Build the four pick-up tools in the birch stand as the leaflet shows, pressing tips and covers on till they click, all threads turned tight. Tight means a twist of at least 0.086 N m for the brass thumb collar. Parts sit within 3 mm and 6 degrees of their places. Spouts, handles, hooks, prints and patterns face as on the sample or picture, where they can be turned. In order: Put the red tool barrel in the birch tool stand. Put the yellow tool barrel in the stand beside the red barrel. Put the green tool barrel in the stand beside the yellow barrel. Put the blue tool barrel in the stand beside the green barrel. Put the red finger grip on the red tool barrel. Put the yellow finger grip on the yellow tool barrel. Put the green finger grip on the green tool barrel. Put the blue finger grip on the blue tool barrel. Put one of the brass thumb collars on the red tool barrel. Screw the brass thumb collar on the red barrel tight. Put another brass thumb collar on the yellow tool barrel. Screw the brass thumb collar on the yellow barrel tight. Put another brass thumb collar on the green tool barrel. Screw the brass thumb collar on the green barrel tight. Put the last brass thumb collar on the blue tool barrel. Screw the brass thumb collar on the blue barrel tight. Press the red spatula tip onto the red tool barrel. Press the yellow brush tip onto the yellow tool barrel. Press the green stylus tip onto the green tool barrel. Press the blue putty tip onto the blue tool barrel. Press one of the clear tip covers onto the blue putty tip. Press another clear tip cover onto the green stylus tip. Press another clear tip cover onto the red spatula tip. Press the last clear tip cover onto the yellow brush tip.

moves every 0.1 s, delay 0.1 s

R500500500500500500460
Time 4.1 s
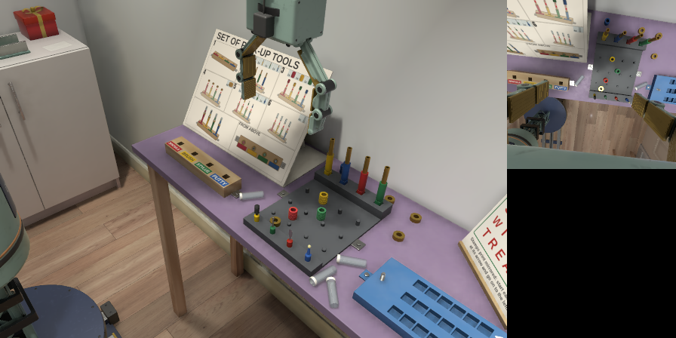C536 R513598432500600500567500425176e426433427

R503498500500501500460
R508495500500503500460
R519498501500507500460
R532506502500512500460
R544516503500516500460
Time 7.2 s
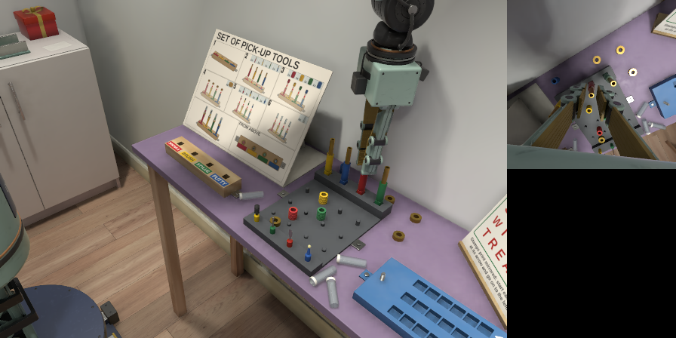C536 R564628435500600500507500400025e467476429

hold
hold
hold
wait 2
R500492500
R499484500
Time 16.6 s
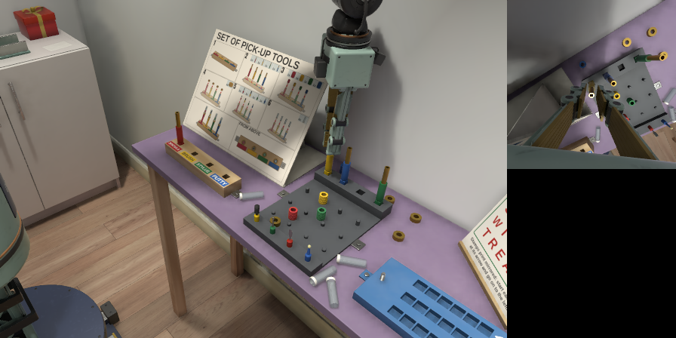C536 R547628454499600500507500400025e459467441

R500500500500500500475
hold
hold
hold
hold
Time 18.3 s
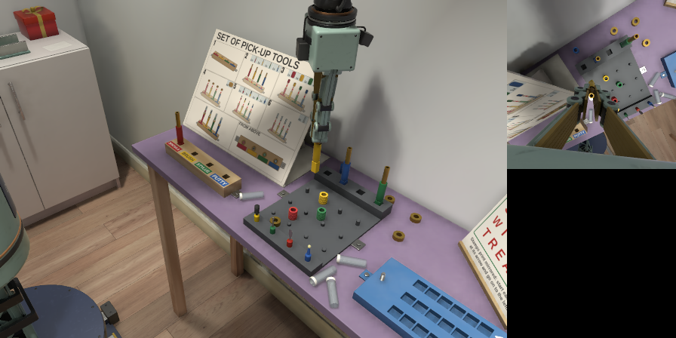C536 R534614443501600501507501400010e447452434

R448498508
R447500516
R447501519
R448502521
R449502523
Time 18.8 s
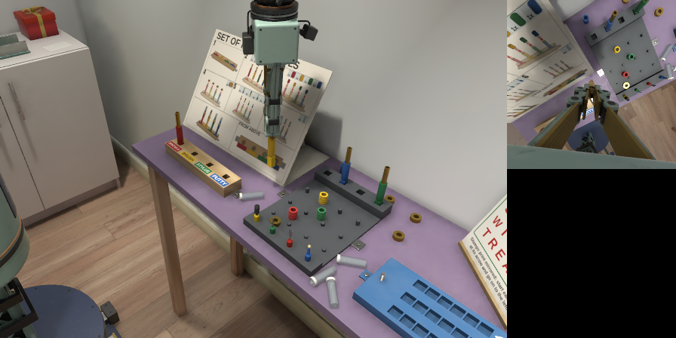C536 R510613448502600500507500400010e433439437

R450503524
R451503525
R451504526
R452504526
R454505525
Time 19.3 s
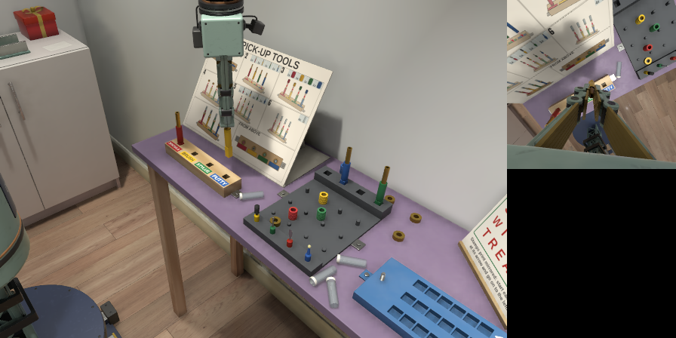C536 R482615462501600499507499400010e421431445

R457505524
R464505520
R472507516
R483508510
R490509507
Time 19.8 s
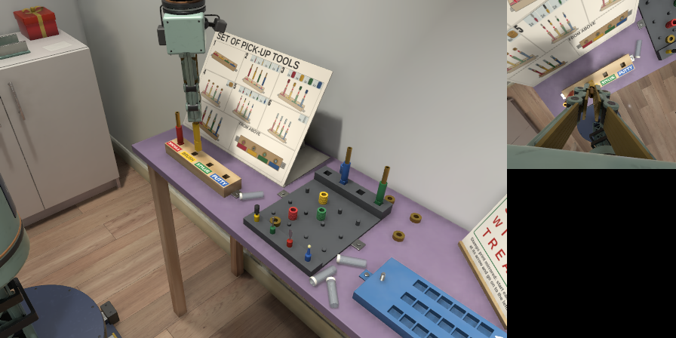C536 R464618471501600499508499400010e413428453

hold
hold
R500500500
hold
hold
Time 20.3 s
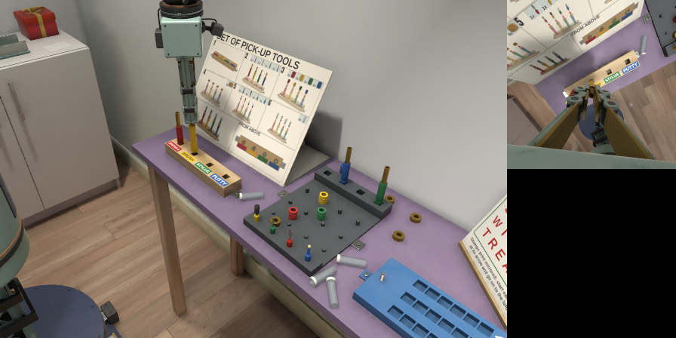C536 R462620473500600500507500400010e414429454

hold
R500504500
R500509500500500501500
R501515500
R501518500
R500516500
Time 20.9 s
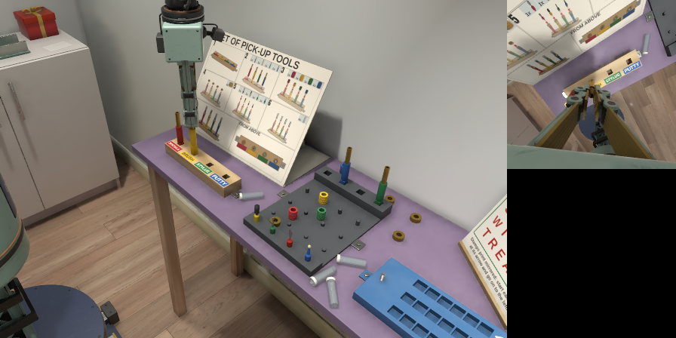C536 R462623473499600500507500400010e417431455

R499512500
R500505500
R500502500
hold
hold
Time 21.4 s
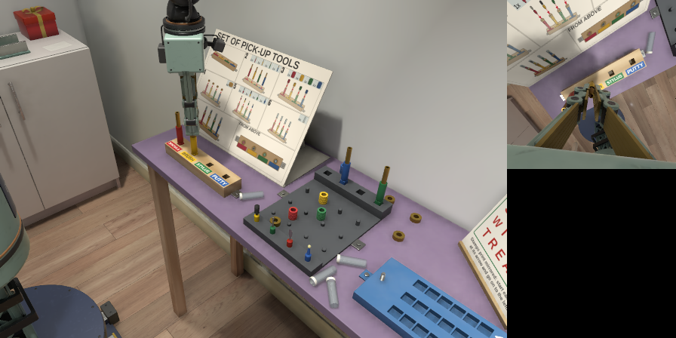C536 R462628473499600500507500400010e421434457

R500501500500500500512
hold
hold
hold
R500495500
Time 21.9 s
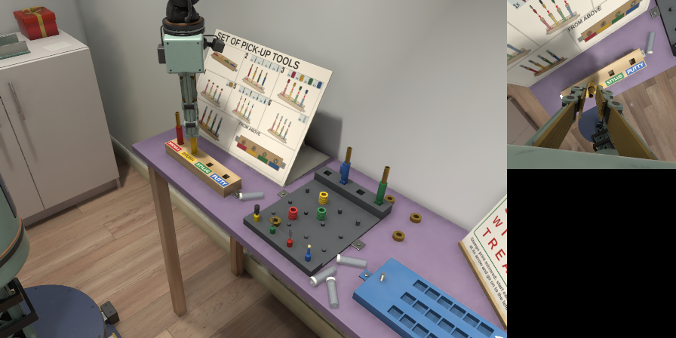C536 R462629473499600500507500400022e421435457

R500488500
R502476499
R506464498
R515460493500500500503
R529465487
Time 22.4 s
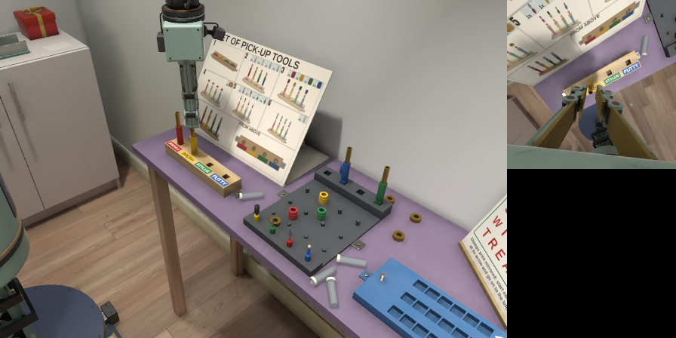C536 R463620472499600500507500400022e414429454

R542476482
R549486480
R551493479
R552498478
R552500478
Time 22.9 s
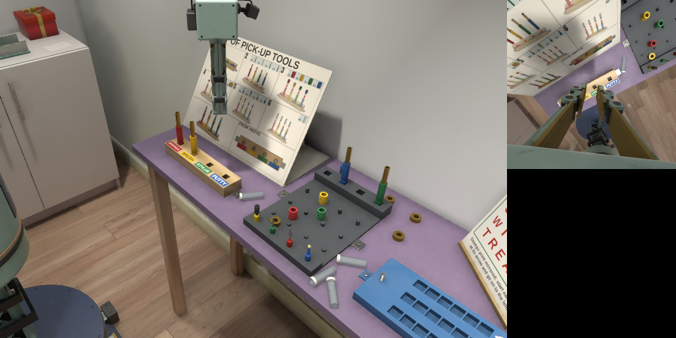C536 R483607464498600501508501400025e416428445

R553501477
R553502478499500498500
R553503478
R552504478
R552504477
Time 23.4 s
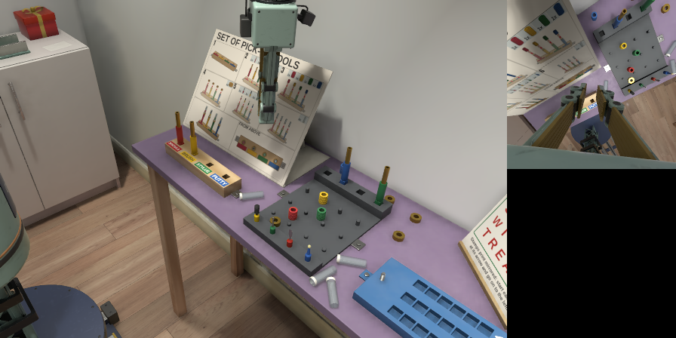C536 R510607452497600501508501400025e431438438

R552504478
R552504478
R552505478499500497500
R552505477
R553505478
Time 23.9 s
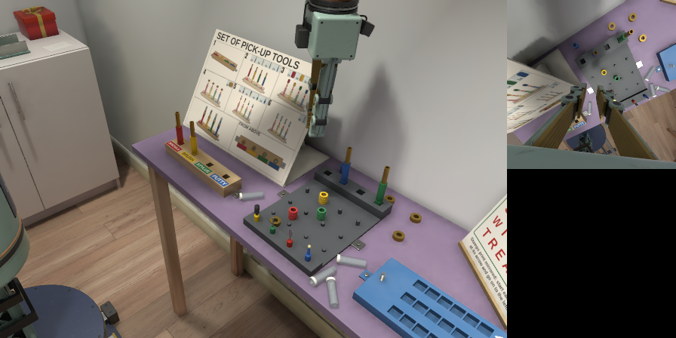C536 R534608442497600501507501400025e446451432

R553506478
R549508480
R544510481
R538513484
R532516487
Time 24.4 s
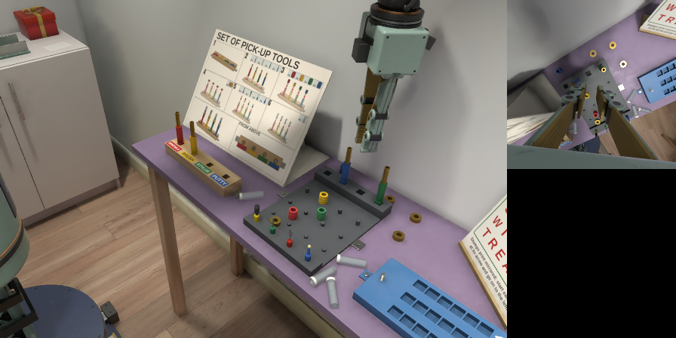C536 R562611430498600500508500400025e461468426

R523518491
R513516495
R506512498
hold
hold
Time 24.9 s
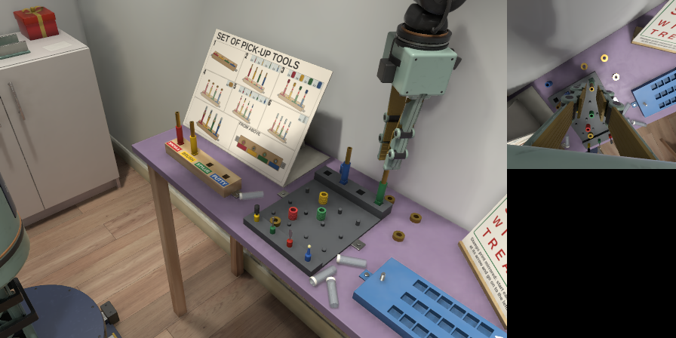C536 R572618426499600500507500400025e469479424

hold
hold
R500507500
R500514500
R500519500
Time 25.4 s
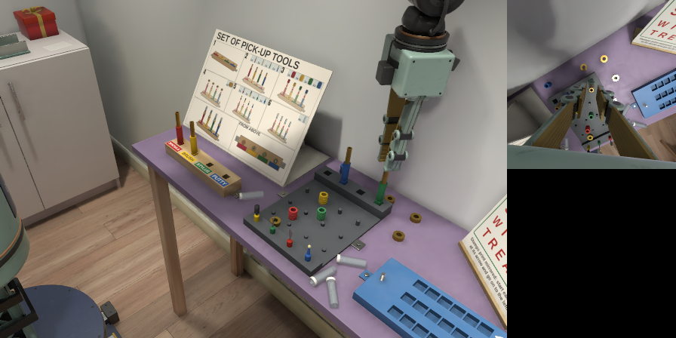C536 R572620426500600500507500400025e468479424

R499519500
R499515500
R500512500
R500505500
hold
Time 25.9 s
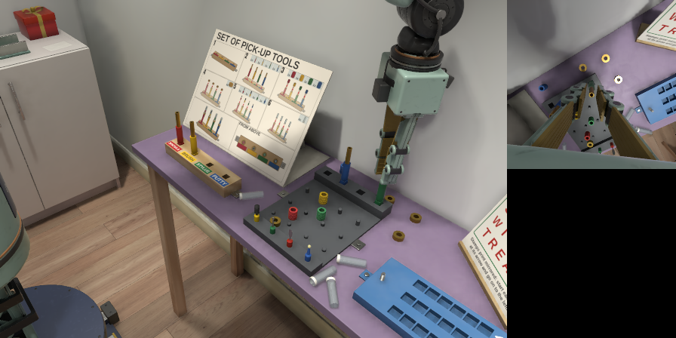C536 R572628426500600500507500400025e471483424

hold
R500500500500500500475
hold
R500500500
hold
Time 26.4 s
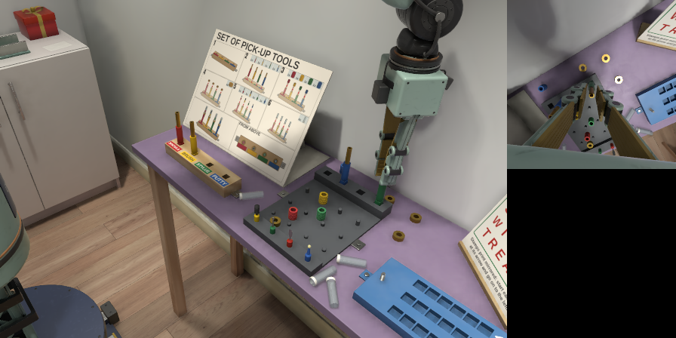C536 R572629426500600500507500400017e471483424

hold
hold
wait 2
R500492500
R499483500
R495477501
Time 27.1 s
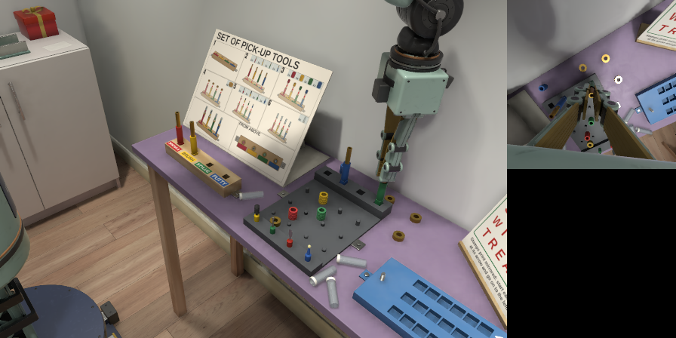C536 R572628426500600500507500400010e471482424

R488480504
R472486510
R457490515
R448495518
R446497519
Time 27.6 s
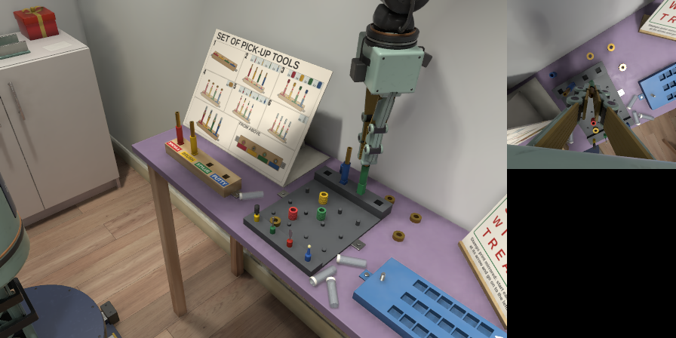C536 R559619430502600500507500400010e462469426

R446499520
R446498519
R446499519
R445499519
R445499519
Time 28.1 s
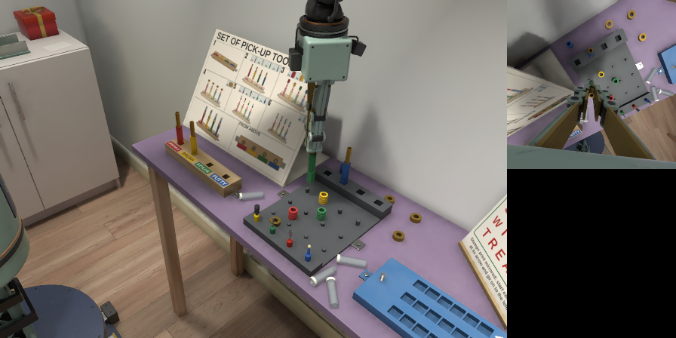C536 R530618440502600499507499400010e447452432

R446499520
R446499519
R446499519
R446499519
R446499519
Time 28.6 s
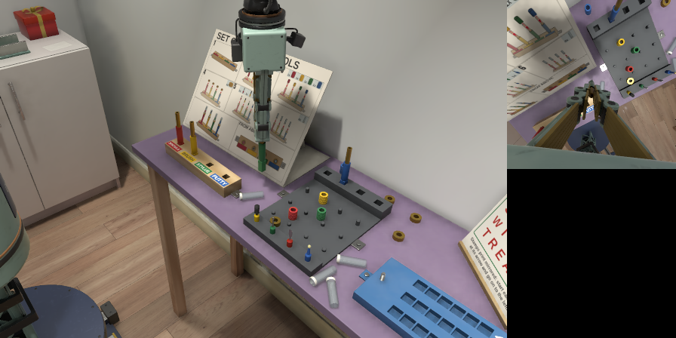C536 R502617450502600499507499400010e433439438

R448500519
R450499518
R459502515
R467504511
R479507507
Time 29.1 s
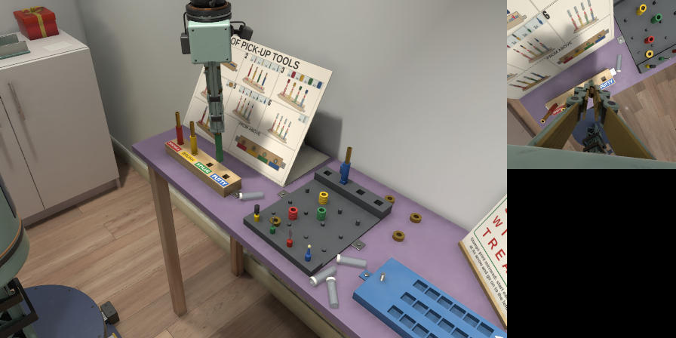C536 R477618459502600499508499400010e420431444

R488507505
R496505502
hold
hold
hold
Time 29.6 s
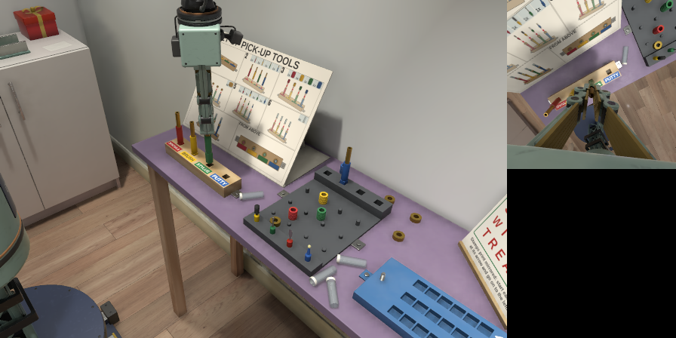C536 R473620460500600500507500400010e420431446

hold
R500505501
R500510501
R500515500
R499517499
R500516500
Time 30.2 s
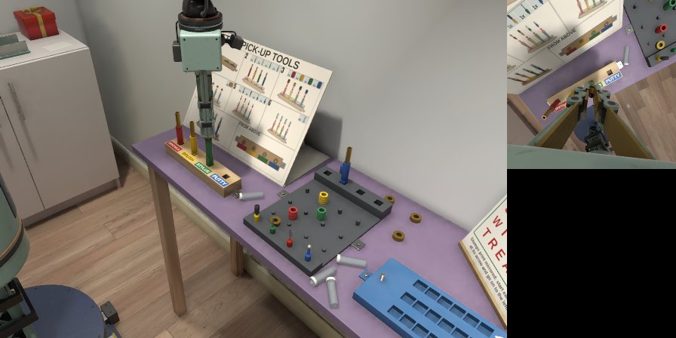C536 R473623461500600500507500400010e423433447

R500512500
R500506500
R500502500
hold
hold
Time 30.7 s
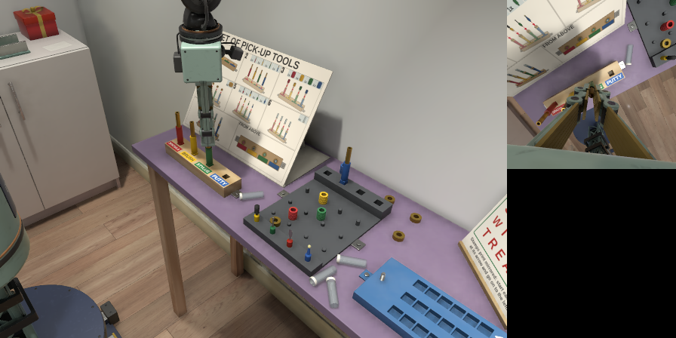C536 R473629460500600500507500400010e427436448

R500500500500500500512
hold
hold
hold
hold
hold
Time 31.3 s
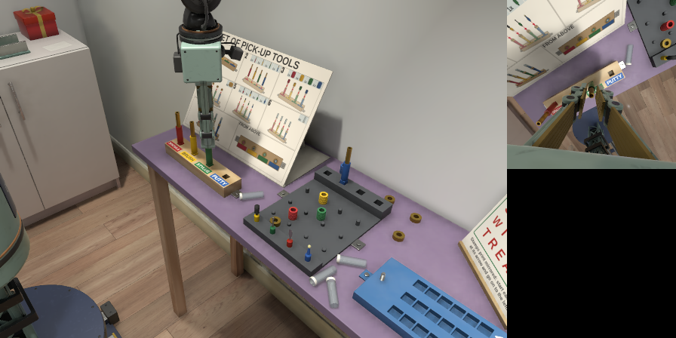C536 R473629460500600500507500400022e427436448

R500496500
R500487500
R502473500
R507460499
R519458496500500500503
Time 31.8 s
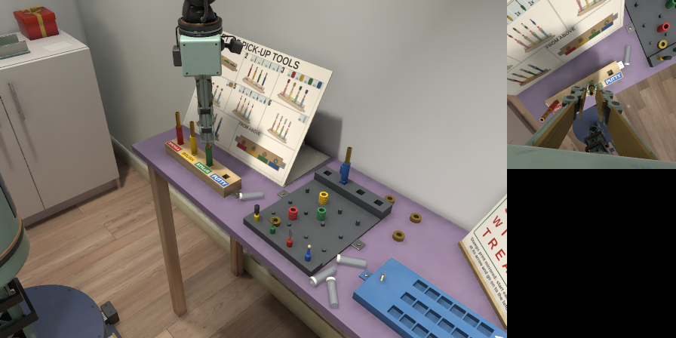C536 R473623461500600500507500400022e422433447

R534466493
R548481491
R556493490
R558500488500500500500
R559504488
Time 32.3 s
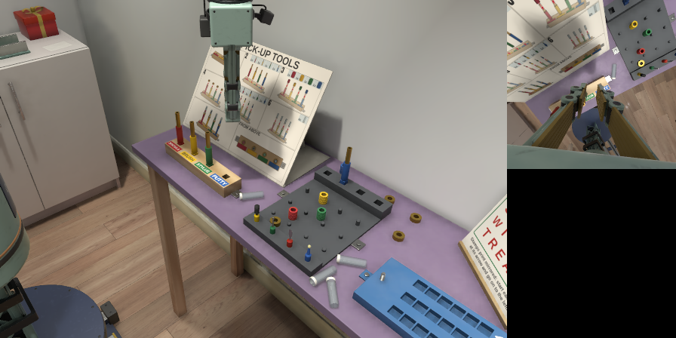C536 R491608457499600500508500400025e421431441

R559506489
R559508489
R559509488
R559509488
R560510489
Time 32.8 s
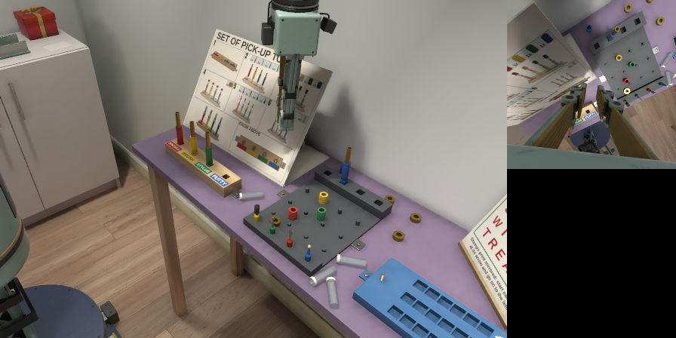C536 R521611451498600500508500400025e439444438

R559510489
R555511489
R548512491
R536513493
R522513496
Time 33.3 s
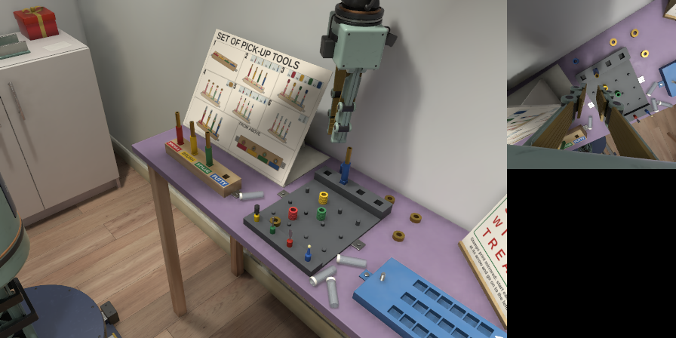C536 R549615445498600500508500400025e456462435

R511510498
hold
hold
hold
R500507500
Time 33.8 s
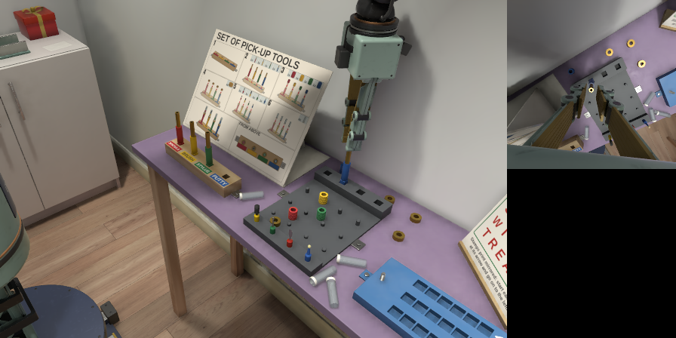C536 R556619444499600500508500400025e460467434

R500514500
R500519500
R500519500
R500515500
R501511500
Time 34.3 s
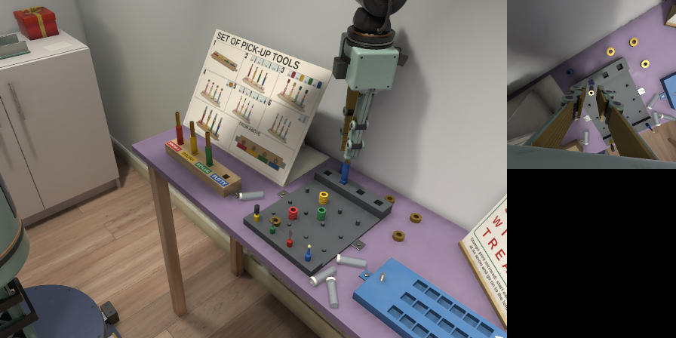C536 R555626444500600500508500400025e462470435

hold
hold
hold
R500500500500500500475
hold
hold
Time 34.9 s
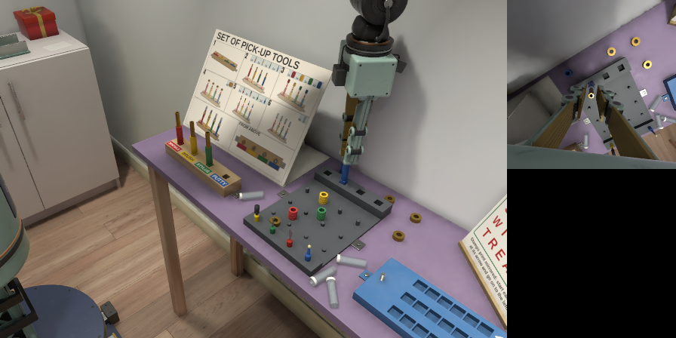C536 R556628444500600500508500400025e463471435

hold
hold
hold
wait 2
R500492500
R499483500
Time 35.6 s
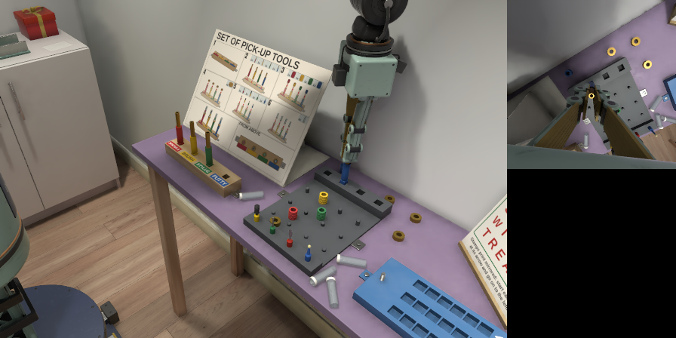C536 R556628444500600500508500400010e463471435

R493477500
R485479499
R468485497
R453491496
R443495495
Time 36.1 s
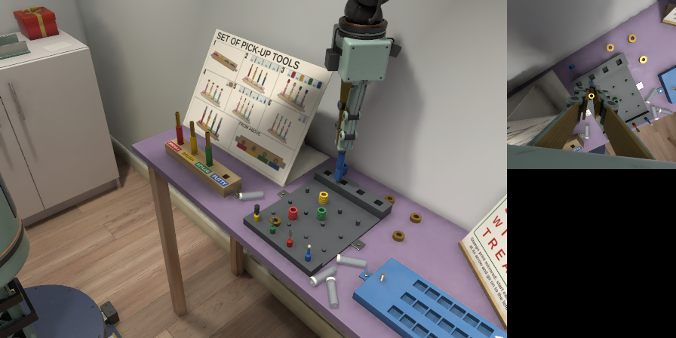C536 R549619444501600500508500400010e456462434

R441497496
R440498498
R441499500
R441499502
R441499504
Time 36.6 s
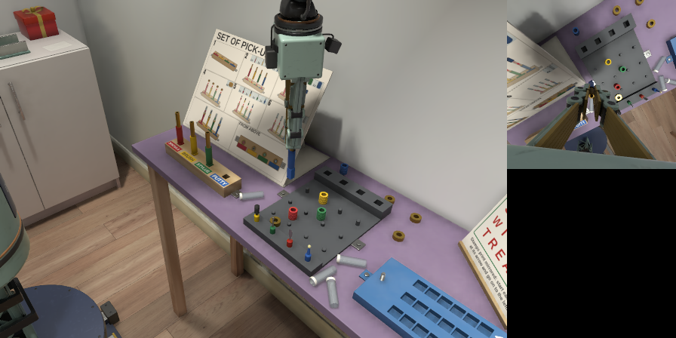C536 R519618442503600500507500400010e439445434

R442498508
R446499511
R455501511
R465503509
R477506506
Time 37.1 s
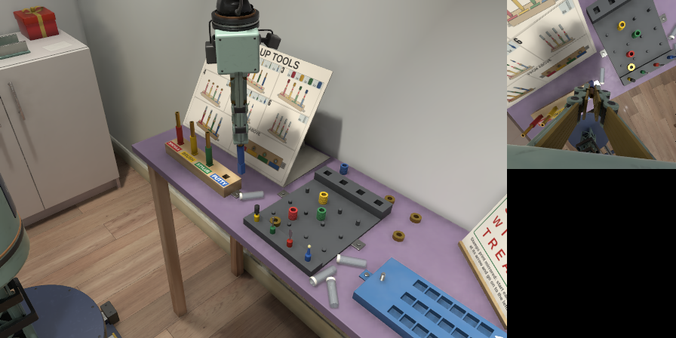C536 R491617446502600500507500400010e426434437

R486508504
R494506501
hold
hold
hold
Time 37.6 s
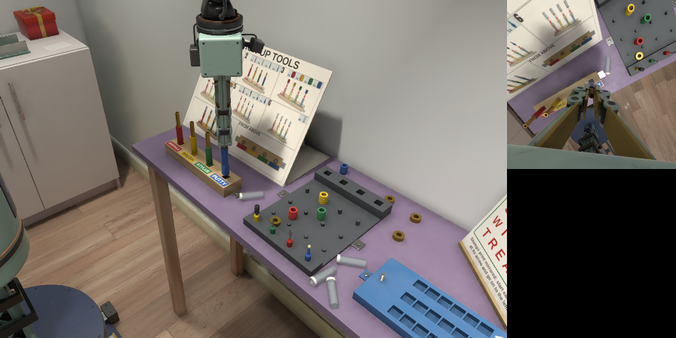C536 R484620448500600500508500400010e425433438

hold
R500505500
R501510501
R501515501
R500517500
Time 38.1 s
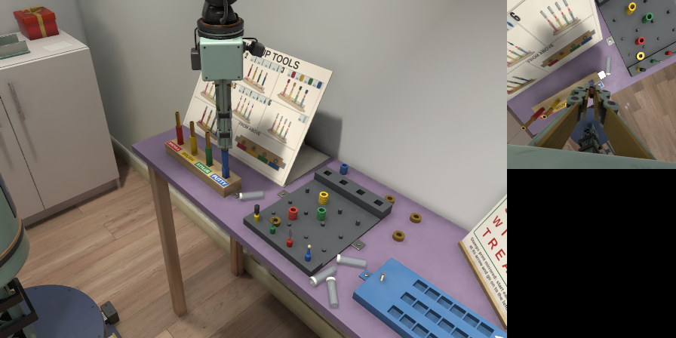C536 R484623448500600500508500400010e427435438

R500516500500500500500
R500512500
R500505500
R500502500
hold
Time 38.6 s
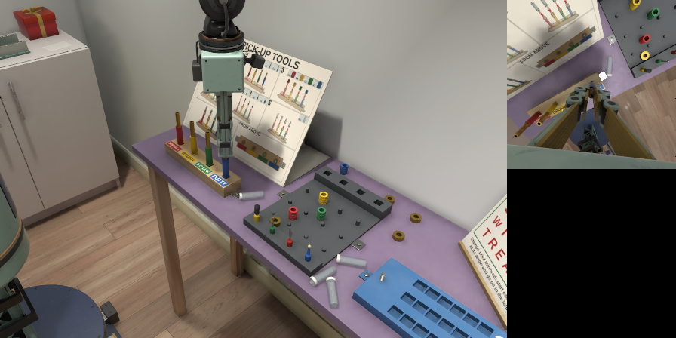C536 R484628448500600500508500400010e431438439

hold
R500501500500500500512
hold
hold
hold
R500495500
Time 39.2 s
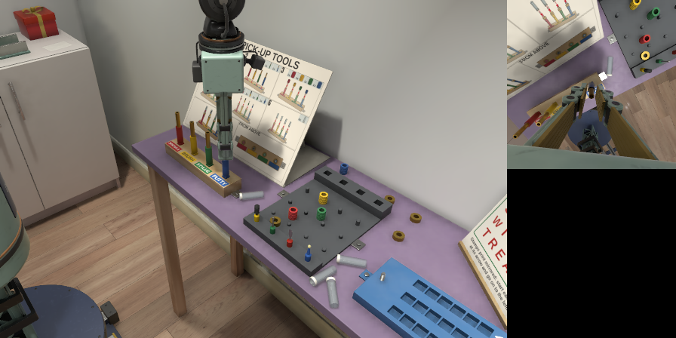C536 R484629448500600500507500400022e432439439

R500487500
R501474499
R504462497500498500500
R508463493500495501512
R515475488500492501500
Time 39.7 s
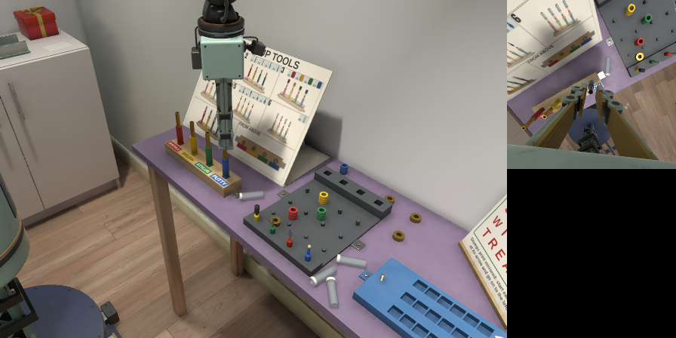C536 R484621448500600500508500400022e425433438

R524495483500488501500
R530510478500484500500
R534520475500481500500
R535525474500480499500
R534527474499480499500
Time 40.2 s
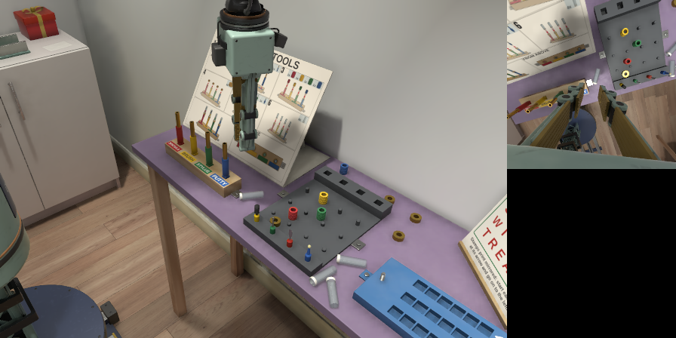C536 R497616439499600501532501405034e429436431

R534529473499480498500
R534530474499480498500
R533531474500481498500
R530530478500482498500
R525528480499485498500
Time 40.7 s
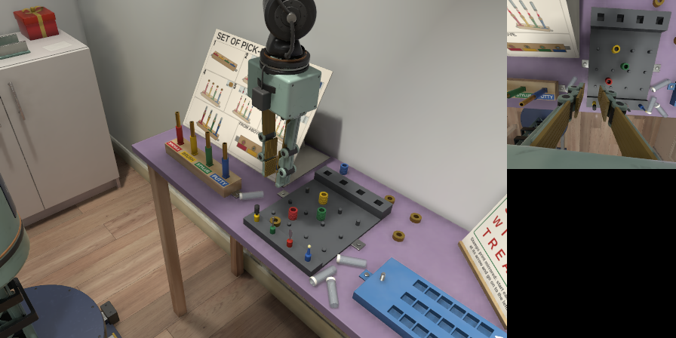C536 R512629426498600501560502420034e446451423

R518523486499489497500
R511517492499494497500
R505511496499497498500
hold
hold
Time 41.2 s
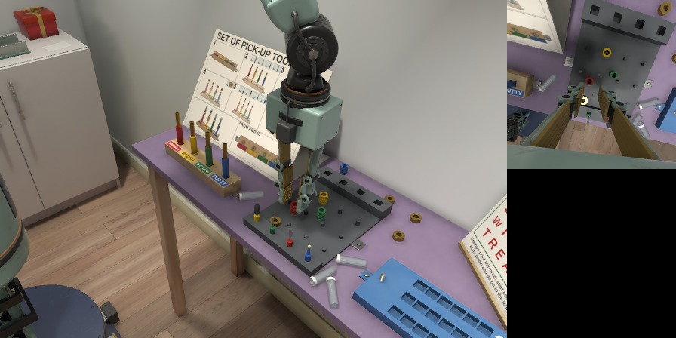C536 R523641419499600501576501435034e455460419

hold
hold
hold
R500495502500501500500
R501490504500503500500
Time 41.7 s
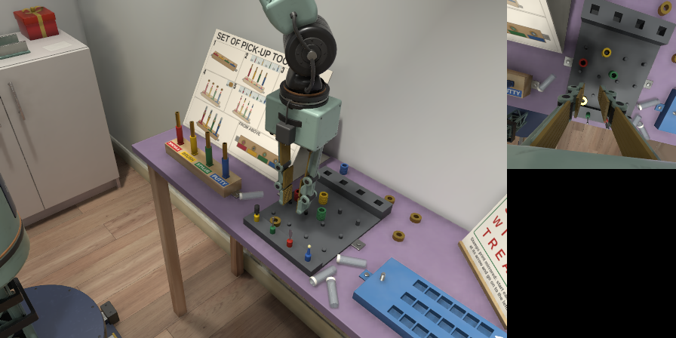C536 R523642419500600500576500435034e455460420

R503490511500509500500
R505495518500514500500
R507499523500517500500
R507500524500517500500
R507503522500516500500
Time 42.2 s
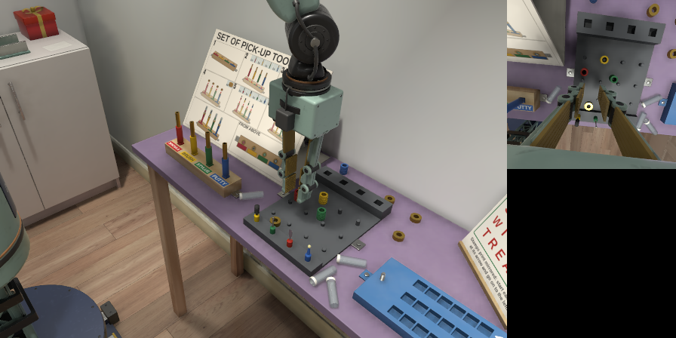C536 R524638425500600500563500422034e454459424

R505506519500514500500
R503508512501510499500
R502508505501505499500
R501505502
R501502501
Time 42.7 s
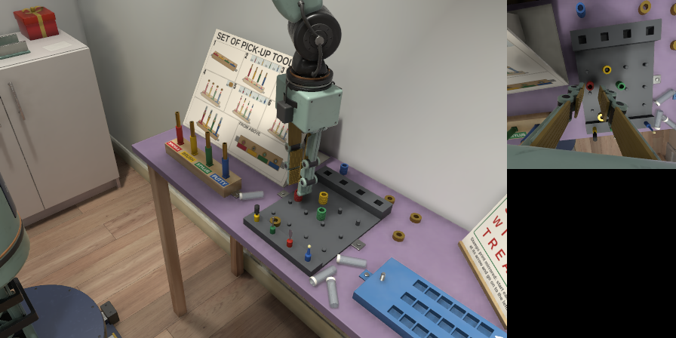C536 R527641433500600500545500411034e456462429

hold
hold
R500505502
R500511504
R501516504
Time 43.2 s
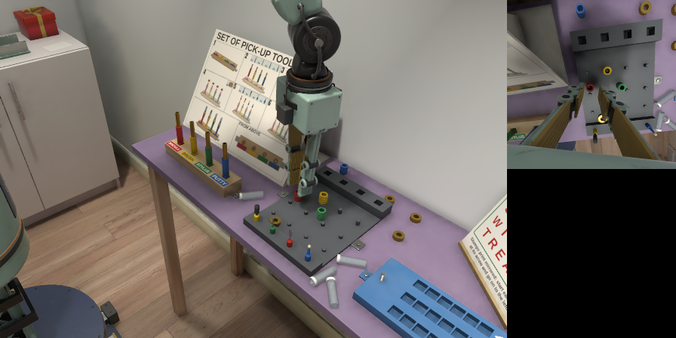C536 R527642434500600500545500411034e457463429

R500516501
R500513500
R500509500
hold
hold
